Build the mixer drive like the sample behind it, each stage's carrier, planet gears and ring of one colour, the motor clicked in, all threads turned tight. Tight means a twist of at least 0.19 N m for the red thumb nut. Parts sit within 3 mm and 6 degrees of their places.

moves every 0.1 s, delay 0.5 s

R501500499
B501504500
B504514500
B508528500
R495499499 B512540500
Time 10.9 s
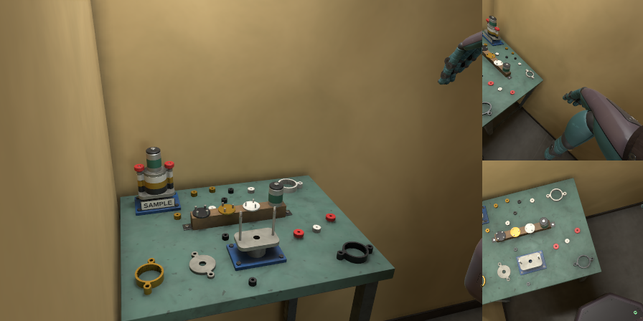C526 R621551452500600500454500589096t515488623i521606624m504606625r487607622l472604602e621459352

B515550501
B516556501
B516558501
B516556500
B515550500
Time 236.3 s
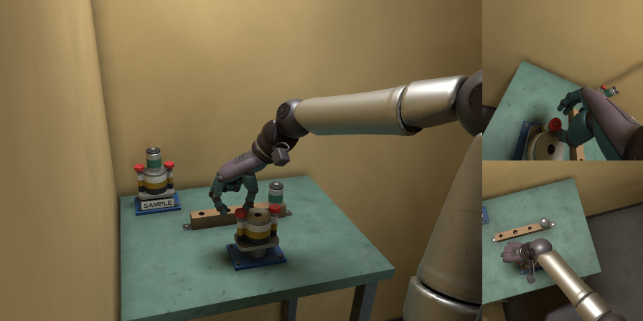C526 R499616426500600501400500506035t507520624i524570625m506571625r490540566l479539560e582535364

R496499490t503507500
R491498489t503509499
R488499490t502510499
R486499496t501511498
R486499501t499512498
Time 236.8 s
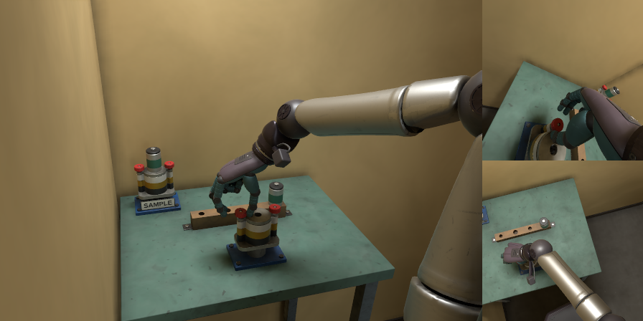C526 R499616425500600500400500506039t516516625i524570625m506571625r490540566l479539560e582535364

R488499508t497510498
R492499512t496508499
R498499514t495503500
R503499513t496499500
R508500510t497495501
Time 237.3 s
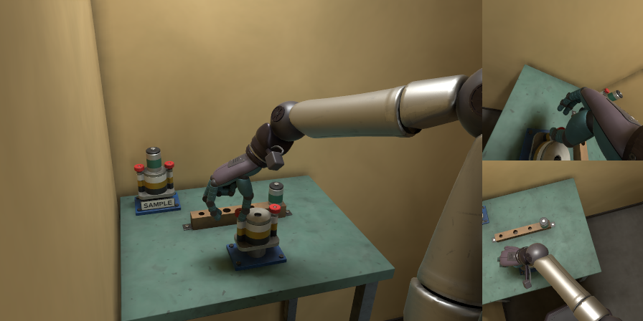C526 R495616422500600500400500506032t520523624i524570625m506571625r490540566l479539560e580535363

R512500507t498493501
R515500502t499491501
R516500497t500490502
R514500491t501487502
R511500486t504487502
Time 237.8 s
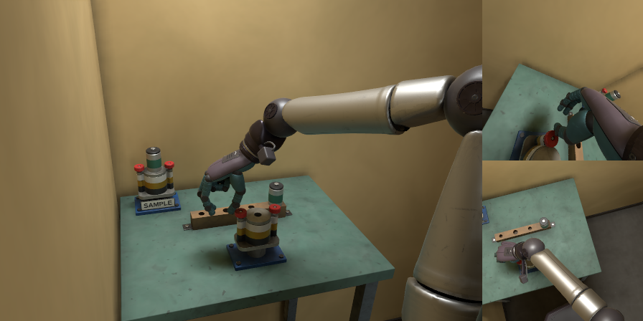C526 R493615427500600500400500506024t515531623i524570625m506571625r490540566l479539560e580537369

R505501483t507488502
R499501483499500500500t510493502
R492500486t509499501
R488500490t507503500
R487500496t504506500
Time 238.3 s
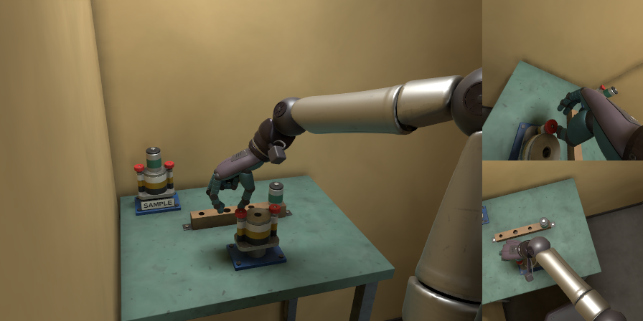C526 R498615427500600501400500506032t508523624i524570625m506571625r490540566l479539560e582536365

R487500501t501508499
R490499507t499508499
R492499511t496509499
R498499514t494509499
R503500515t492506499
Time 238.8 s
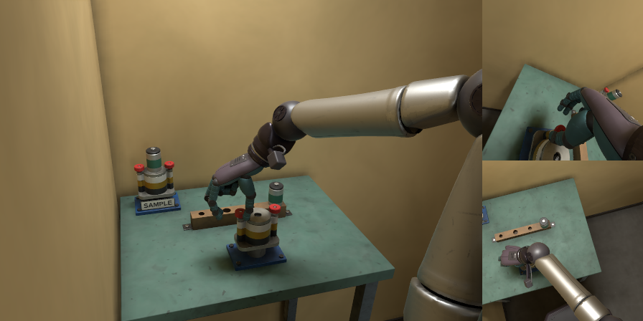C526 R496616422500600500400500506040t520515625i524570625m506571625r490540566l479539560e581535363

R509500513t490502499
R513500509t491498500
R516500503t492495501
R517501498t495492501
R515501492t498490502
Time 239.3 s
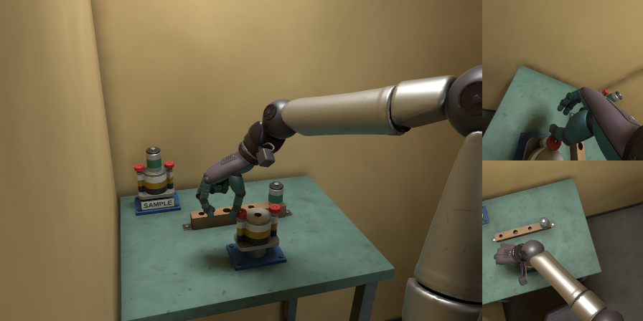C526 R493615425500600500400500507026t521529624i524570625m506571625r490540566l479539560e580536368

R511501488t501488502
R507500488t504488502
Rt509490502
Rt511494502
Rt511499501
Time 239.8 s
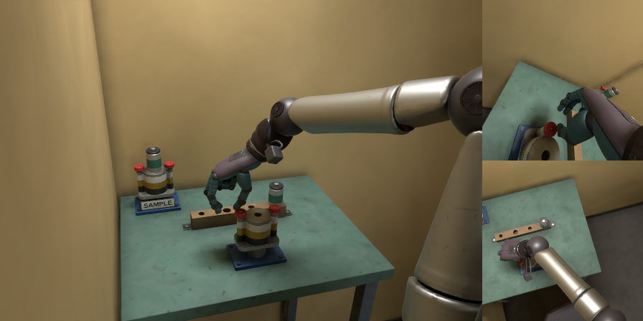C526 R497615427500600500400500507025t508530622i524570625m506571625r490540566l479539560e582536367

Rt508503500
Rt506506500
R503500495t503507500
R507500485t502508499
R513500480t501508499e500493475
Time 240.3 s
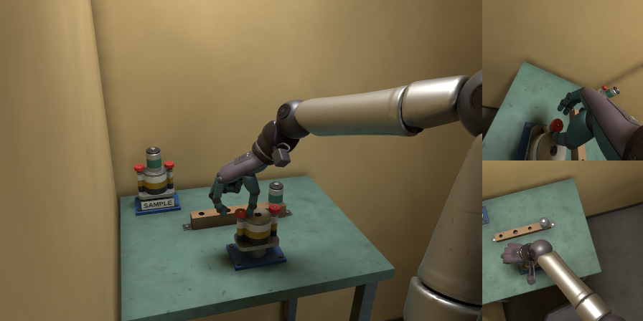C526 R499616425500600500400500506040t514515625i524570625m506571625r490540566l479539560e582535364

R518500488t499506499
R519500503t497501500
R514500518t496499500
R507500525
R498500527m500495499
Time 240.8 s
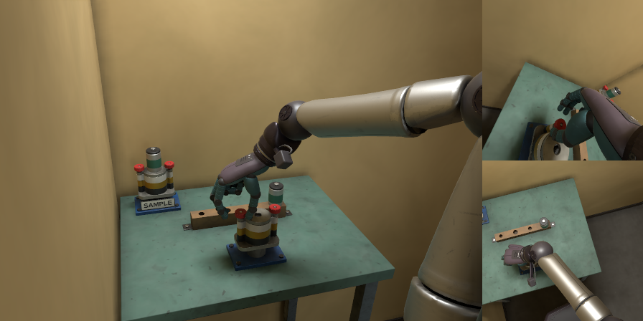C526 R501616421500600500400500506033t519523625i524570625m506571625r490540566l479539560e582534359

R490500520m500495499
R484500508i499496499m500498500
R482499492
R486499479m500501500
R494499473
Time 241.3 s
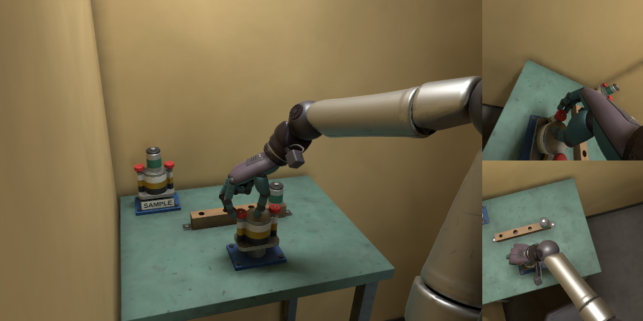C526 R505616426500600500400500506034t515523624i525574626m506571625r490540566l479539560e584535363

R505500473
R512500478t507505500
R518500492t506506499
R519500507t502502500
R515499519t499500500
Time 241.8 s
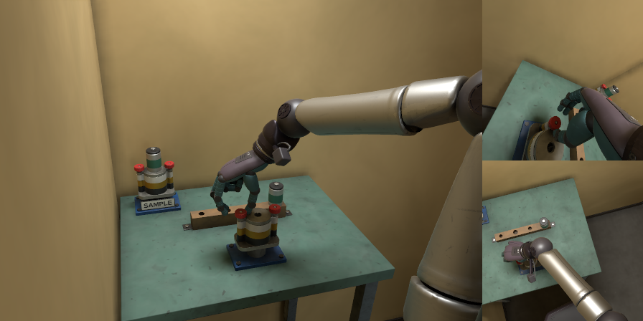C526 R500616425500600500400500506035t509519624i524570625m506570625r490540566l479539560e582535364

R507499526
R498500527t499499500m499495499
R490500521i499499500m499494499
R484500508m500498500
R482499492
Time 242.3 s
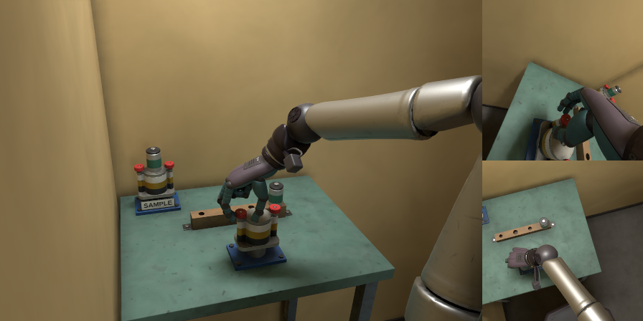C526 R505616422500600500400500506033t516524624i524570625m507574626r490540566l479539560e583534358

R486499479m500501500
R495499473m500501500
R505500473t503503500
R512500479t506506500
R518500493t504505500
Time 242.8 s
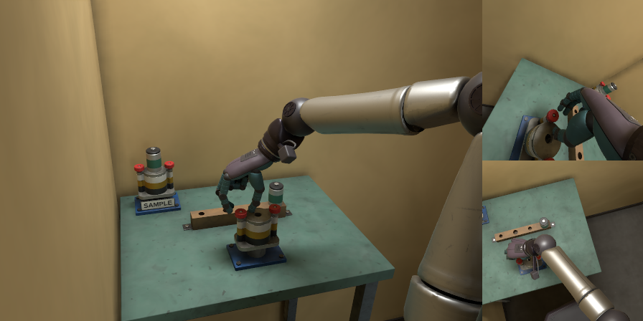C526 R501616428500600500400500506031t515523624i524570625m506569625r490540566l479539560e583536367

R519499507t501501500
R515499519
R507499525t499499500
R498500526m499495499
R490500520m500494499
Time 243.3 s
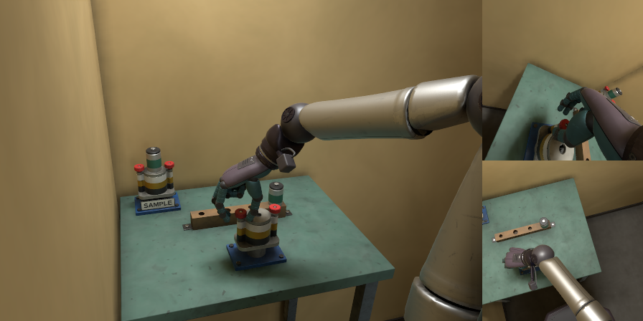C526 R502616420500600500400500506031t516524624i524570625m506570625r490540566l479539560e582533357

R484500508m500498500
R485500495
R496499486m500501500
R507499484
R509500488
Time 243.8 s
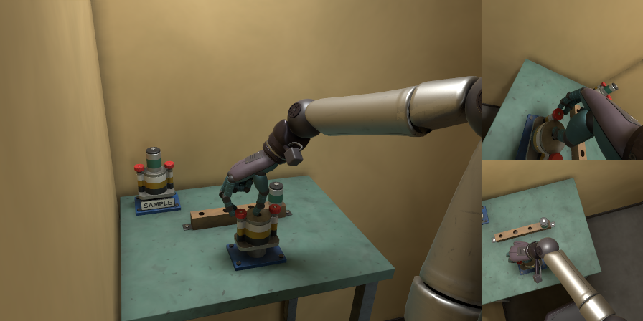C526 R504616428500600500400500506032t515523624i524571625m506570625r490540566l479539560e584536365

hold
R502500498
hold
hold
Rt500510500i500491500m500491500
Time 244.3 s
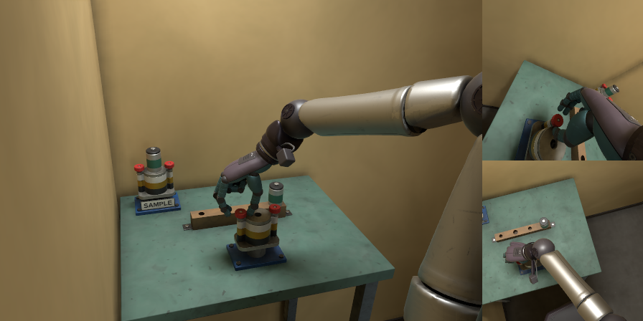C526 R502616425500600500400500506032t515523624i524570625m506570625r490540566l479539560e583535362

R501498500t500512500i500489500m500488500
Rt500512500i500489500m500488500
Rt501504498i499499499m500499498
Rt501515494i498495497m500495495r500500497l500500498
Rt502526489i498491495m499490493
Rt502526490i498488496m499488495r500500497l501500497
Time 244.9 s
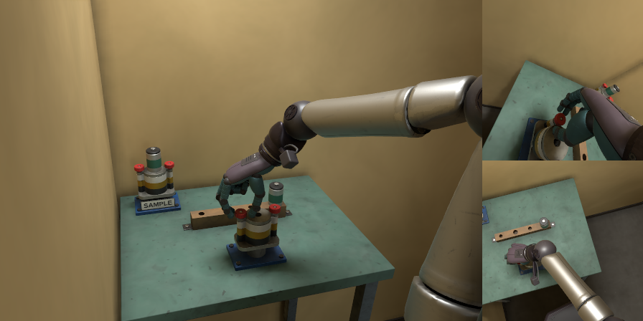C526 R503616424500600500400500506020t515529625i524564625m506564626r490540566l479539560e583535362

Rt502525490i498487496m499487495r500500497l501501497
R501498499500506500500r500500497
R501498499500517500500r500500497l500500498
R501498499500528500500r500500497l500500498
R501498499501534500500
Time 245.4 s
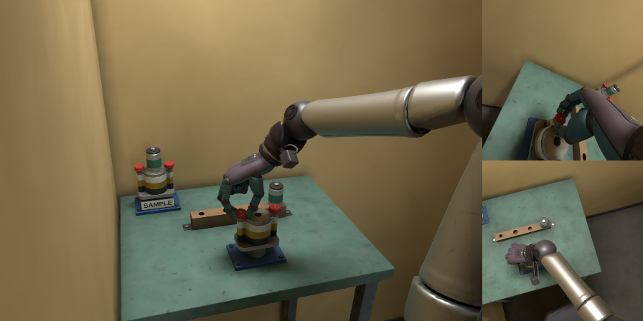C526 R503616425500600500400500506016t516532624i524564625m506563624r490540563l479539558e583535362

R501498500501536500500r500501497l500501498
R501498500501536500500
R501498500500531500500
R501498500500524501500t506525490r500501499l500501498
R502498501500518500500
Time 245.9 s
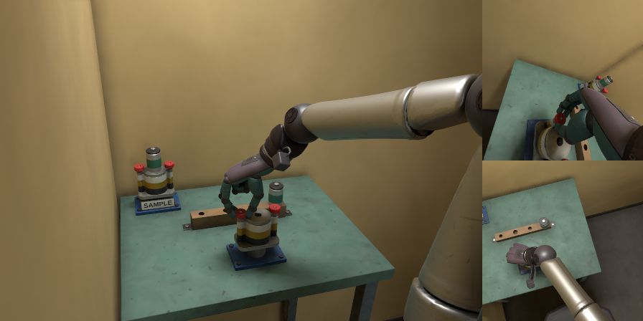C526 R503616424500600500405500532016t513532624i523563625m506563625r490540559l479540554e578532352

R502498500500514500500
R502498500500513500500t507525490r499501499
R502498500500512500500
R502498500500512500500
R502498500500512500500
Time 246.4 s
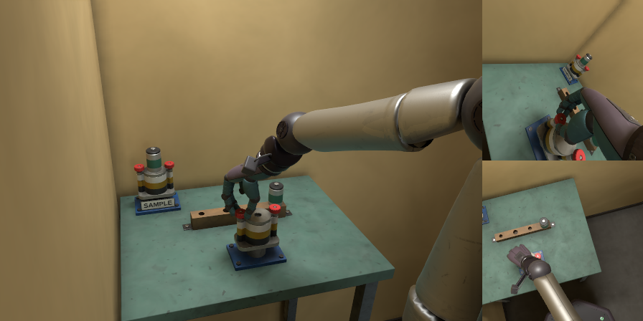C526 R502616424500600500426500567016t512532623i523562625m506563625r490542557l478541551e570530340

R502498500500512499500
R502498500500512499500
R502498500500512500500t508525490r500501500
R502498500500513500500
R502499500500517500500
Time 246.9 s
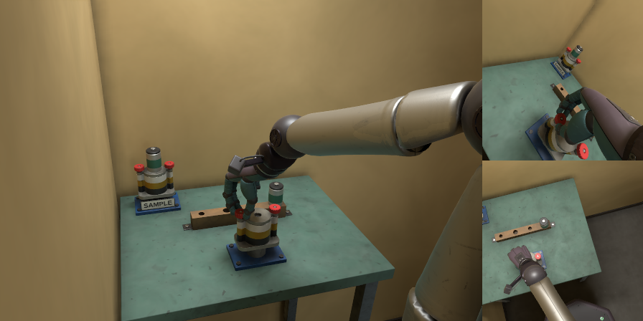C526 R502616424499600500439500579016t512532623i523562625m506563625r490542556l478542551e569530337

R502499500500524499500
R502499500500526500500t510525490
R502498500500523500500
R502498500500518500500
R502498500500515500500
